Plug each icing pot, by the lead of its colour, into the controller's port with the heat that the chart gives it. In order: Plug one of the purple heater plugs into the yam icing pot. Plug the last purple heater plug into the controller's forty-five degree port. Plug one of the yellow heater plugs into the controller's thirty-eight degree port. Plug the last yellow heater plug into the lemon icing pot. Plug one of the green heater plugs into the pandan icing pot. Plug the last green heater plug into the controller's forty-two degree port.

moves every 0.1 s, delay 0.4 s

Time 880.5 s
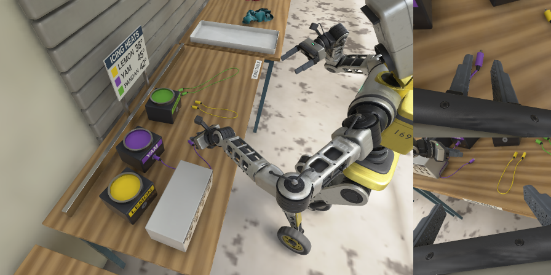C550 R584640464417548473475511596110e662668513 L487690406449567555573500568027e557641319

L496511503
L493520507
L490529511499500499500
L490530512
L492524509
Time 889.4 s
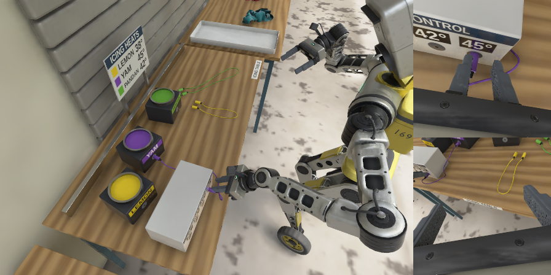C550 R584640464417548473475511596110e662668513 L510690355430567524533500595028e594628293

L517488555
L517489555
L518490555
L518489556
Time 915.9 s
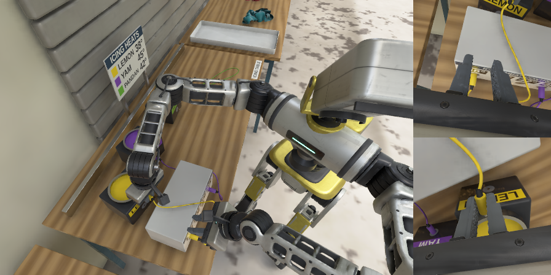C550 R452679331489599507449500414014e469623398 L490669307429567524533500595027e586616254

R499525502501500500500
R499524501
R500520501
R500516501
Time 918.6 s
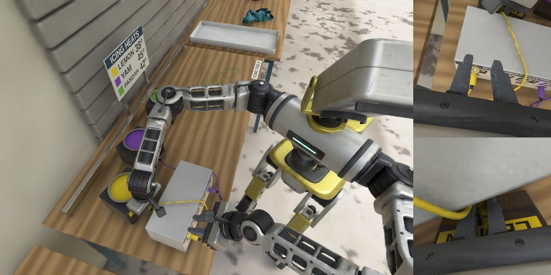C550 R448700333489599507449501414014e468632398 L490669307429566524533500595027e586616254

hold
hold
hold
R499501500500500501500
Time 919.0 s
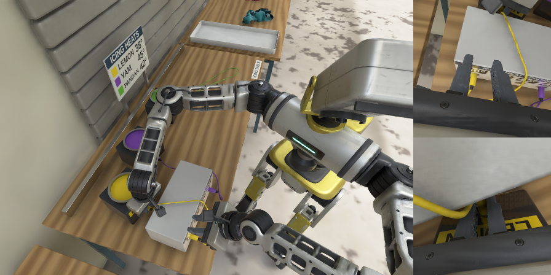C550 R448700333489599507449500414014e468632398 L490669308429567525533500594027e586616254

hold
hold
hold
hold
R500501500501500501514
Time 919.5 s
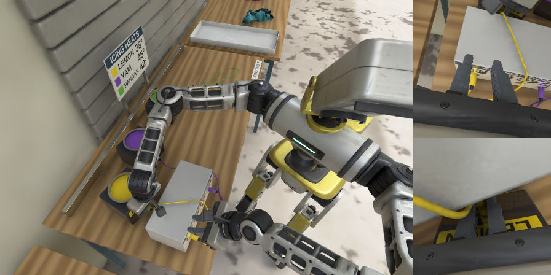C550 R448700333488599507449500414014e468632398 L490669307429566524533500594027e586616254

R500501500501500501513
R500500499500500500500
hold
R501496499
R503489498
R505477496499502501500
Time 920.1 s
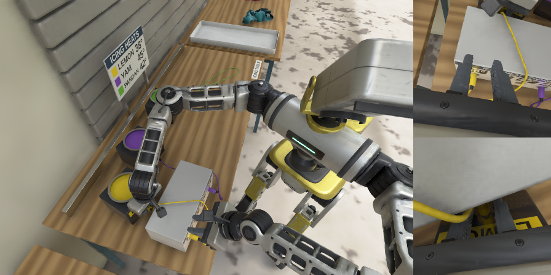C550 R448701333488599508449500414027e468632398 L490669307429567524533500595027e586616254

R507463495497506502500
R505452497493512503500
R501447502489519505500
R495455516487524506500
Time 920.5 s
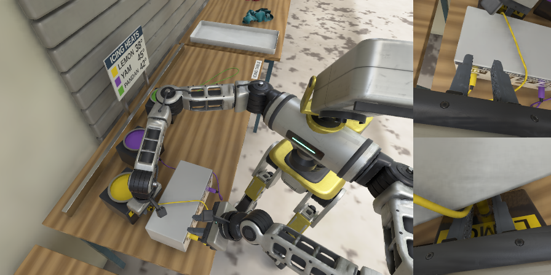C550 R448697332488599507449500414027e468630398 L490669307429567524533500595027e586616254

R491471534486526505500
R489486547485525504500
R488494551485523503500
R488498552485522502500
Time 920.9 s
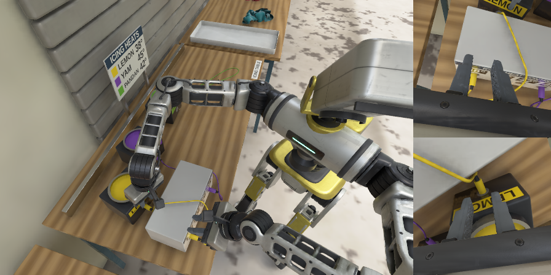C550 R450677332482598498432486428027e469623407 L490669307429566525533500594027e586616254

R488499552485521501500
R488499553485521500500
R488499553485521500500
R488498553484520499500
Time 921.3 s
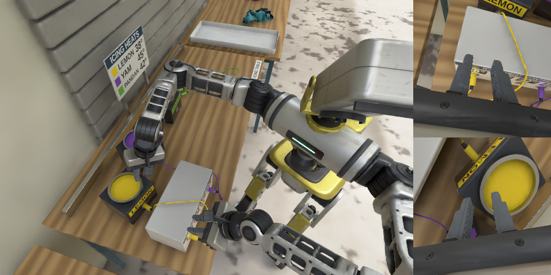C550 R445671352473595484413469462027e476626435 L490669307429566525533500594027e586616254

R488498553484519498500
R488498553483519498500e544512532
R488498553483519497500e543515527
R489498553482519496500e540515521
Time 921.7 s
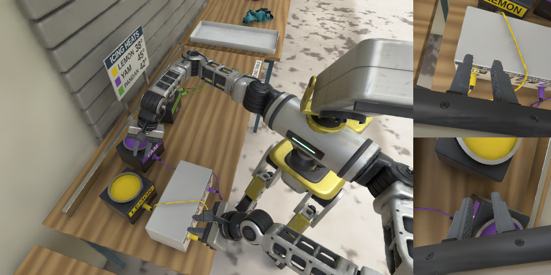C550 R439670375466590472407464499027e492630457 L490669307429566525533500594027e586616254

R489498553482518496500e536511516
R488498552482517495500e530513511
R488497550482516495500e524513507
R491498541485513495500e516510504
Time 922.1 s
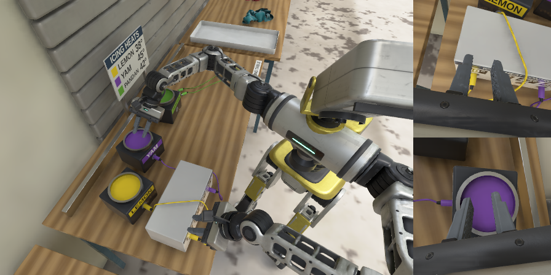C550 R434669398460582460410473534027e510636469 L490669307429566525533500594027e586616254

R494499528490509496500
R496499515495505498500
hold
R500500501500500500500
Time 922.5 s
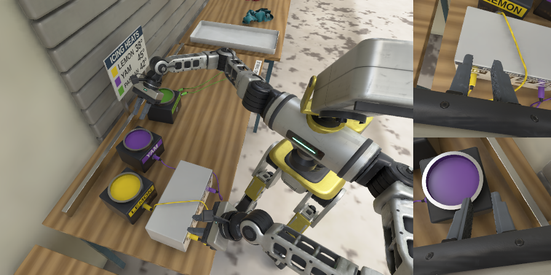C550 R429668420455573449421493561027e521641473 L490669307429566524533500594027e586616254

hold
hold
B496500497
B486500490
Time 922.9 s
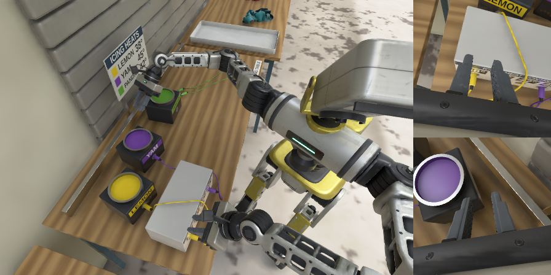C550 R427668426454571447424500566027e522642473 L490669307429567524533500595027e586616254

B471501479
R502500503 B457501469
B448502462
L500499502 B443502458
R500499500 B442502457
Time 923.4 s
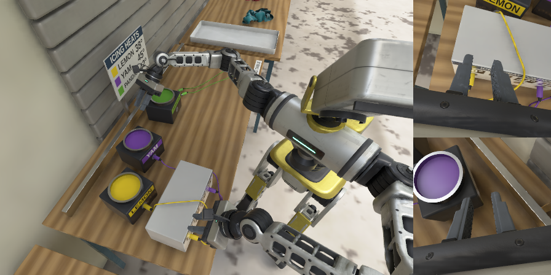C550 R431668431453571448426499567027e529641479 L491669312430567526535500594027e587616258

B446502460
B455502467
L500501498 B467501475
B481500486
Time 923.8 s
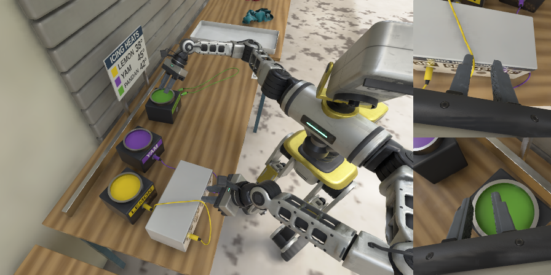C550 R457668464447571454434499575027e562642501 L503669338434567534545500589027e592616275

R498501498 L499501498
hold
hold
hold
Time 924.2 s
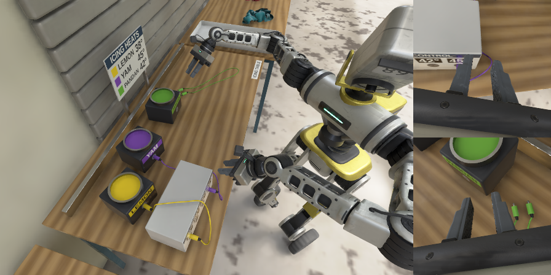C550 R481668488443571459441499581027e584642512 L515669358437566540553500585027e596616285

hold
hold
hold
R501505505501500500496
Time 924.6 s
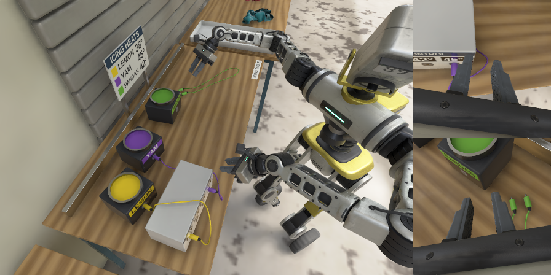C550 R481668487443571459441499581027e583641512 L515669358437567540553500585027e596616284

R502511511501500501500
R504521521502500502500
R505529530503500503500
R506533534504500503500
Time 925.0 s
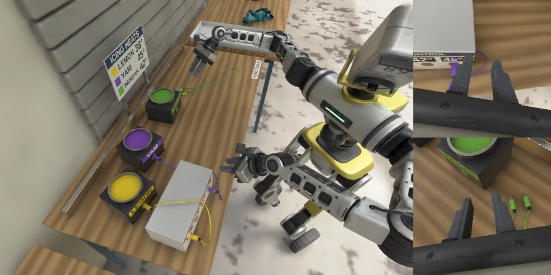C550 R481669488443571459441499581023e584642512 L515669358437567540553500585027e597616284

R506532532504500503500e508514497
R504524524503500502500
R503515515502500501500
R501507507
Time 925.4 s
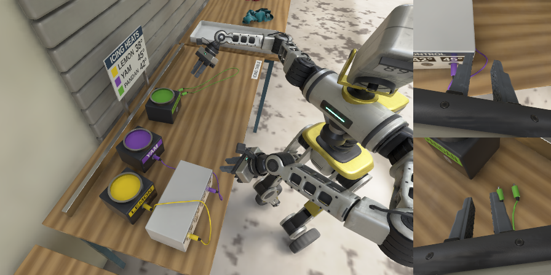C550 R483680500440571462441493581023e587644512 L515669358437567540553500585027e597616284

hold
R500500500
hold
R500500500500500500504
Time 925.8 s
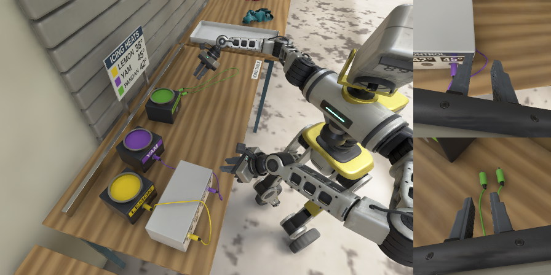C550 R484687507439570464441490580023e588648511 L515669358437567540553500585027e597616284

R495505498499500500500
R489511494498500499500
R482518490497500498500
R476524486496500497500
R473527485496500497500
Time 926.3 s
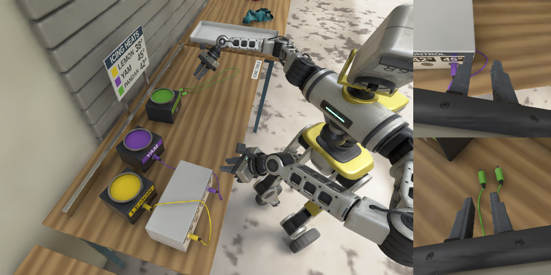C550 R484688507439570464441490580027e588648511 L515669358437567540553500585027e597616284

R474526486497500498500
R481520490498500498500e476504494
R488515494e484504495
R493512496
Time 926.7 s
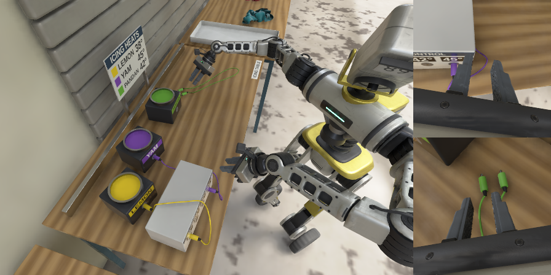C550 R475696502441570460441496581027e576648510 L515669358437567540553500585027e597616284

R496511497
R498506498
hold
hold
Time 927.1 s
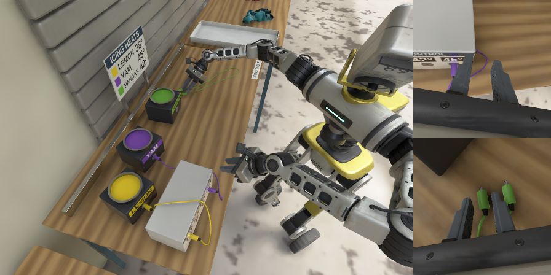C550 R468705498443571458441500581027e568649508 L515669358437567540553500585027e597616284

hold
R500501500
R500501500499500500473
hold
R501501501500500500500
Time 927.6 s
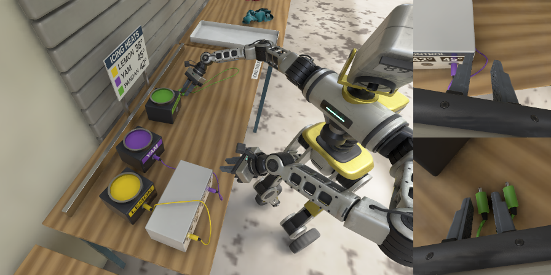C550 R467707497443571459441499581027e567649508 L515669358437567540553500585027e597616284

hold
R500499500
R500492500
R500482499500501500500
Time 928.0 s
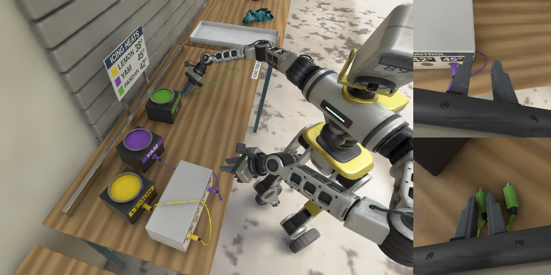C550 R467707497443570458441500581013e567649508 L515669358437567540553500585027e597616284

R501468494500504499500
R502456489501509498500e515487507
R504450484501513498500e518486507
R505449480501517498500e515487505
R506452475500519498500e509488503
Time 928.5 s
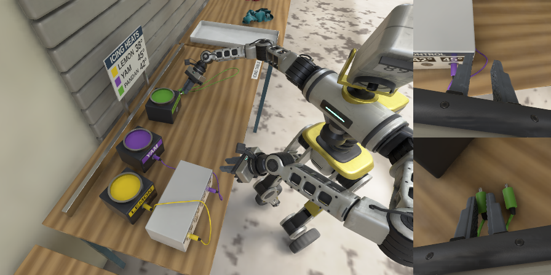C550 R467702497442571459442500582013e570646509 L515669358437567540553500585027e597616284

R507457471500521498500e504490502
R510472462500521499500
R512488454500521500500
R513506453499521501500
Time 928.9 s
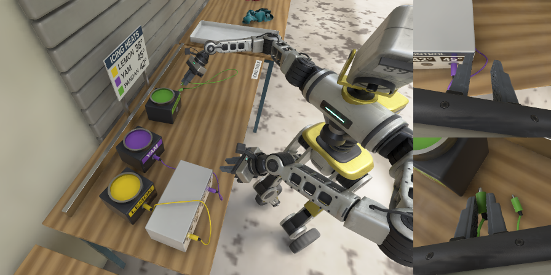C550 R469680490437573473460500592013e576641512 L515669358437566540553500585027e597615284

R512521456499520501500
R511531463499519502500
R509535470499517503500
R506528479499513502500
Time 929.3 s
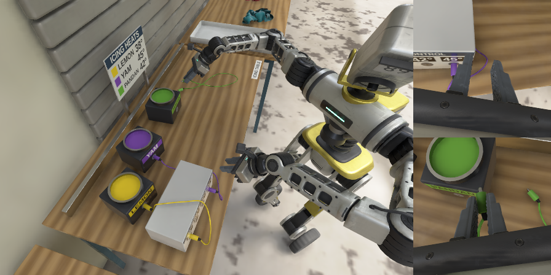C550 R474671472433574494490499600013e573637511 L515669358437567540553500585027e597616284

R504518487500508501500
R502509494500504501500
hold
hold
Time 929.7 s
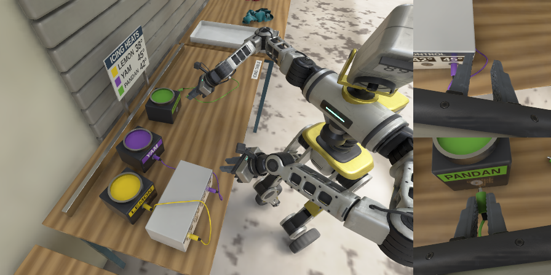C550 R479684457431572511516500599013e559634507 L515669358437567540553500585027e597616284

hold
hold
hold
hold
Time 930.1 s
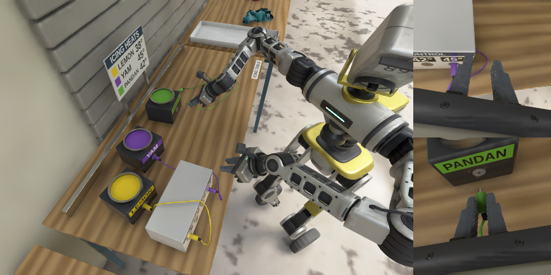C550 R480687455431571515522500598013e556633506 L515669358437567540553500585027e597616284

R499500500
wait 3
R496506500
R492513501500501500500
R486521502
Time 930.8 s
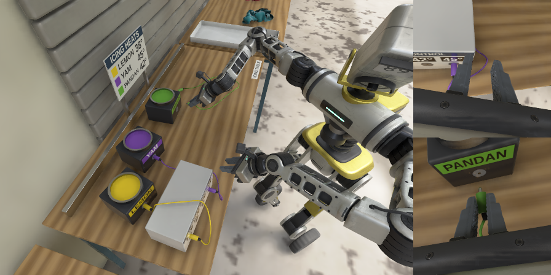C550 R480687455431571515522501598013e556633506 L515669358437567540553500585027e597616284

R483525503501500501500
R484520503
R488512503
R490506502
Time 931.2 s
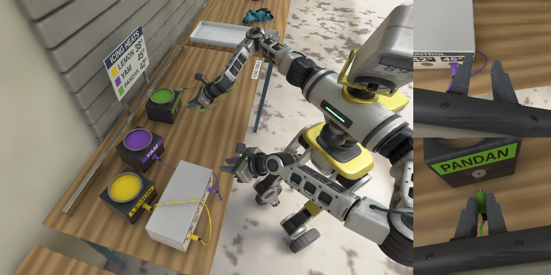C550 R476693456431571516523500597013e553633504 L515669358437567540553500585027e597616284

R491503502
R494501501
hold
hold
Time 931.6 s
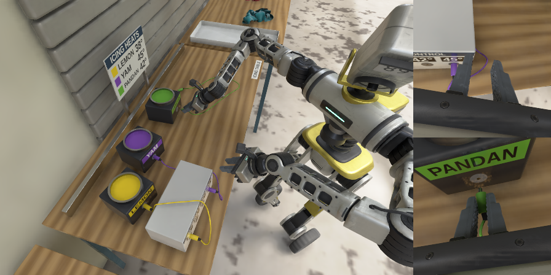C550 R470699457430570516522500597013e548633502 L515669358437567540553500585027e597616284

hold
R499500501
R497500502
R496501502
R495501501
R495500501
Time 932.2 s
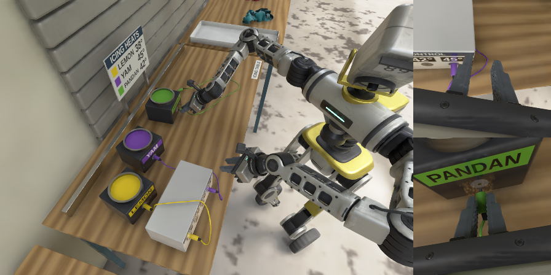C550 R469699457430570516522500598013e547633501 L515669358437567540553500585027e597616284

R494499501
R493500502
R492500502
R491500503
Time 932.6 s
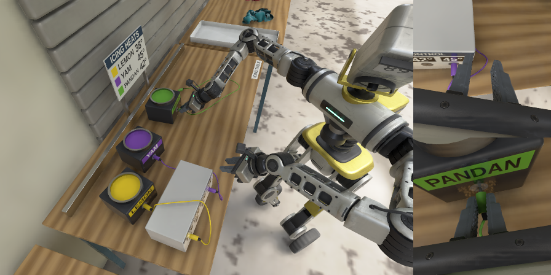C550 R467699458431570516522500597013e547633501 L515669358437566540553500585027e597616284

R490500503
R490500503
R499501500500500500500
R499501500500500501500
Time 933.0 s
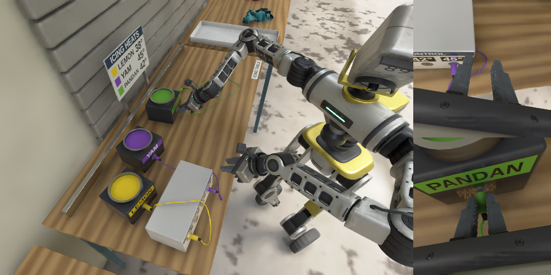C550 R466699458431571516522500598013e546632500 L515669358437566540553500585027e597616284

hold
hold
hold
hold
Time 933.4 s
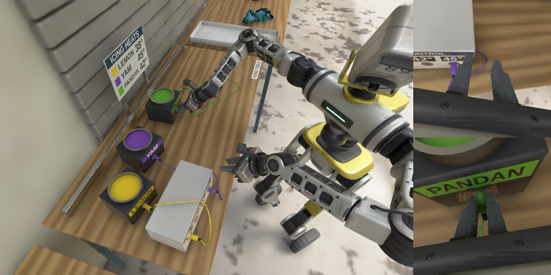C550 R465699458431571516522500597013e546632500 L515669358437567540553500585027e597616284

R499500500500500501500
R500500500
hold
hold
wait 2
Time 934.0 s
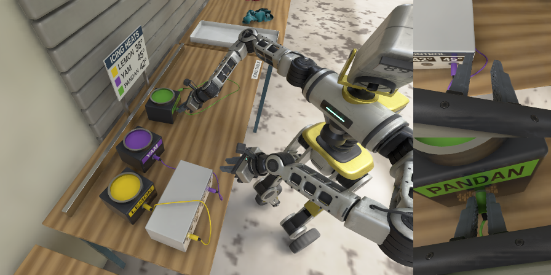C550 R465699458431570516522500597013e546633500 L515669358437567540553500585027e597616284

hold
R501501500
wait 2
R501501500500500500515
R501501500500500500513
hold
R500499500
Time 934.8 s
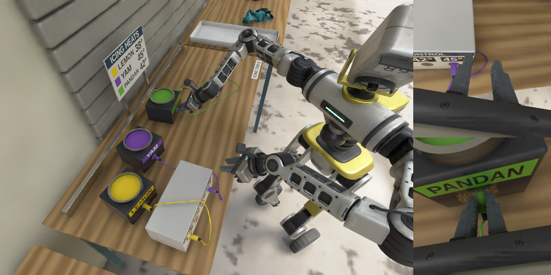C550 R465699458430570516522500597013e546633500 L515669358437567540553500585027e597616284

R503497500
R507492498
R513486502500498500500
R520480511500495499500
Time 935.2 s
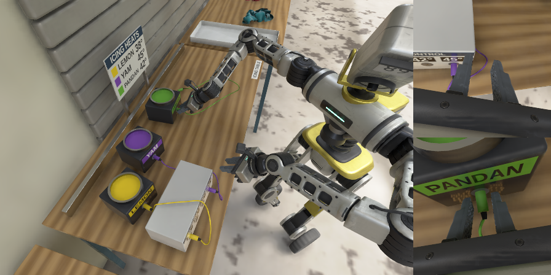C550 R465700458430570516522500597026e546633500 L515669358437567540553500585027e597616284

R520481524500489497500
R512489538500484496500
R506496546500481497500
R504498548500480498500
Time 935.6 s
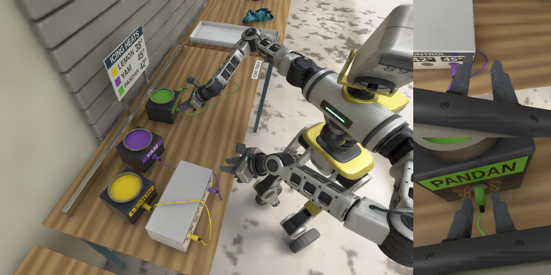C550 R471694460430570513519500598026e554633505 L515669358437567540553500584027e597616284

R504497545500481499500
R503497540500484500500
R502497536500486500500
R502497536500486500500
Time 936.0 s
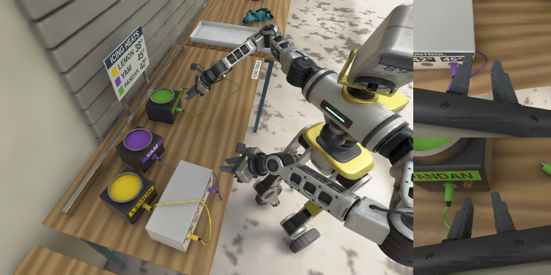C550 R475691478433574495493500600026e574631512 L515669358437566540554500584027e597616284

R503498537500484501500
R504498537500483501500
R504498538499483502500
R503497539499483502500
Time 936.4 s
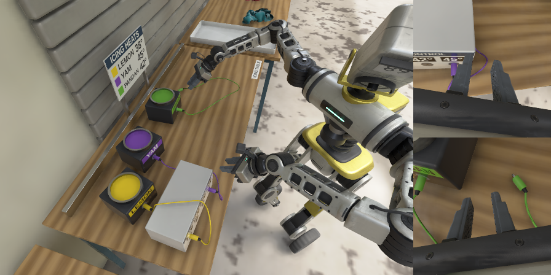C550 R476689497436574478468500595026e580629513 L515669358437566540553500585027e597616284

R502497531499486502500
R502498520500491502500
R502499510
hold
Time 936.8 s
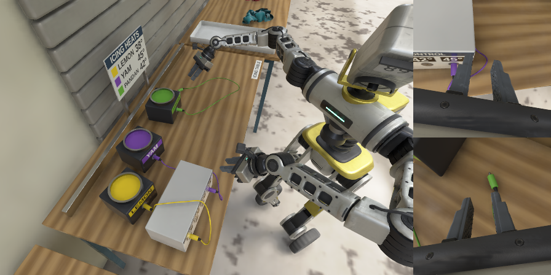C550 R477688512441572464448501586026e578637512 L515669358437566540553500584027e597616284

hold
hold
R495506497500499500500
R489512493
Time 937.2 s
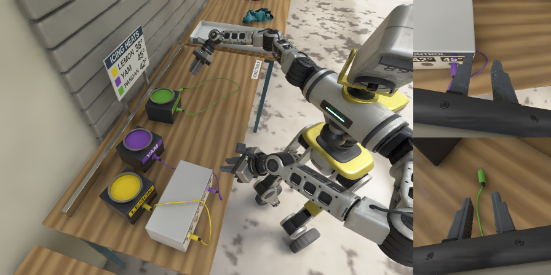C550 R478687517443571459442500581026e575638512 L515669358437567540553500585027e597616284

R482519488
R477524484
R475527481
R476526482
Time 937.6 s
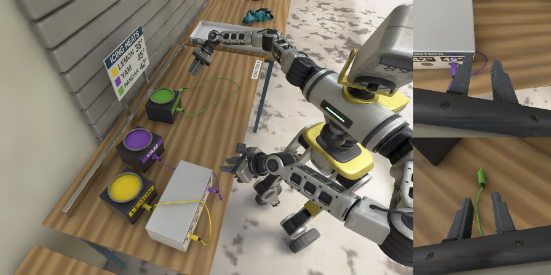C550 R475690516443571458441500581026e572638511 L515669358437567540553500585027e597616284

R482521488501499500500
R489515493
R494512496
R496511497
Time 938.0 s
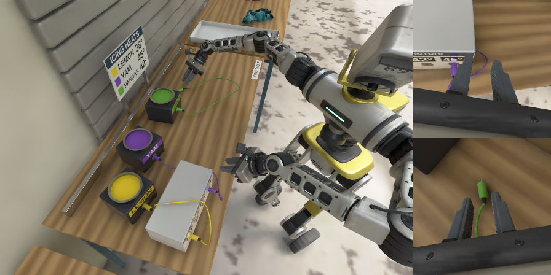C550 R465701508443571458441500581026e561638508 L515669358437567540553500585027e597616284

R497507498
hold
hold
hold
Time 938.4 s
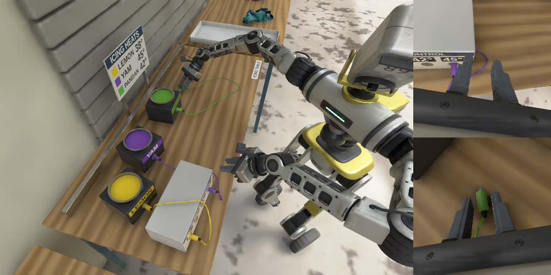C550 R462707505443571458440500580026e552635504 L515669358437567540553500585027e597616284

R500500500500501500474
hold
R500500500500500500500
hold
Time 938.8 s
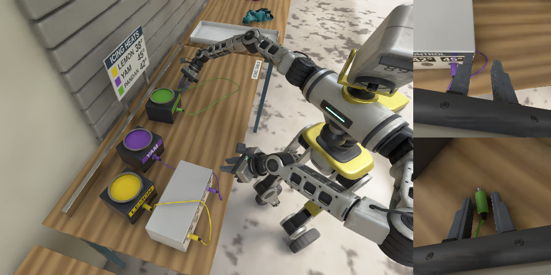C550 R461707505443571458440500580026e551635503 L515669358437567540553500585027e597616284

R500496500
R500488499 L500498499
R502478495499501500500 L499497499
R503470490499502499500 L499497499
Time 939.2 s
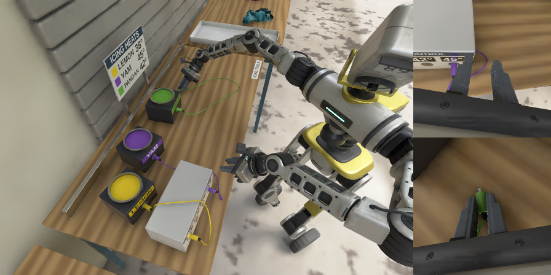C550 R461707505443571458440500580014e552635504 L515669358437567540553500585027e597616284

R504464487500503499500 L499497499
R506460479501505499500 L499496498
R508455471501507499500 L498494497
R509455464501508499500 L498491496
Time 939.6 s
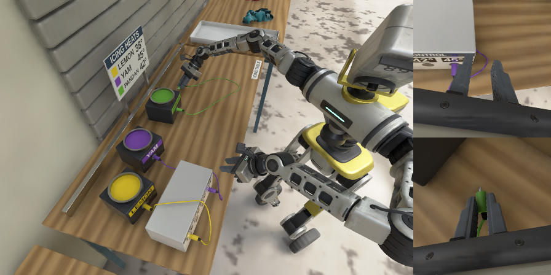C550 R462699503443571459442501581014e559636507 L514668358437567540554500584027e597615284

R510460460500508498500 L497490495
R512469454500508498500 L496489495
R513477450500509499500 L496488495
R514486447500509499500 L495486494
